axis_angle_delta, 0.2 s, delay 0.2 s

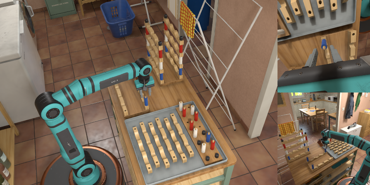R 488 278 988, 0 0 -100, -95 -32 0, 42. Base. Camera 610 -987 2300, -9 70 -71, 100 4 -8

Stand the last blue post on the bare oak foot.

position: 6.6 -2.1 3.4; rotation: -0.62 0.75 -0.25 0.1
base: 0.0 0.0 0.0
